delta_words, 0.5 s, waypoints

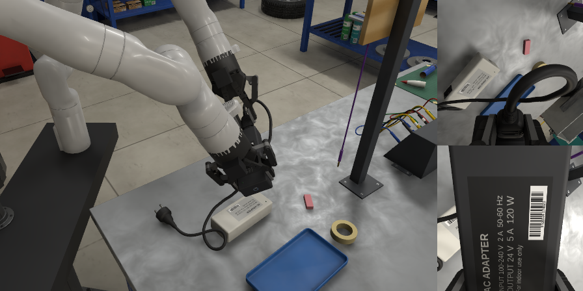R 69 544 588, 45 87 19, 89 -46 -1, 64. L 57 493 747, 41 80 -43, 89 -46 0, 27. Camera 730, 0 61 79, 100 0 0

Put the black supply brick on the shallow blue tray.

R left 5 up 7 away 21 tipaway 1 ccw 2 close 13 L left 4 down 5 near 27 tipnear 1 cw 1 close 14
